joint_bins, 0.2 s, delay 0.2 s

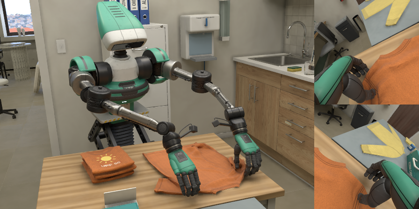R joints 90 9 -98 39 -111 46 -131, 740 -80 36, 1 10 -99, 99 -10 0, 47, tips 15 16 124, 21 78 126, 4 78 125, -12 78 122, -27 81 109. L joints 88 20 -93 40 84 -41 18, 741 172 28, -2 -10 -100, -99 11 1, 47, tips 15 -15 124, 21 -78 126, 4 -77 125, -12 -78 122, -27 -80 109. Torso joints 228. Base. Camera 1564 -676 641, -83 48 -28, 51 86 -4

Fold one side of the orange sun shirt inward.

137 132 129 137 130 138 125 127 128 128 128 128 128 128 128 128 128 128 128 128 128 128 128 138 132 125 137 127 119 134 127 128 128 128 128 128 128 128 128 128 128 128 128 128 128 128 128 128 128 128
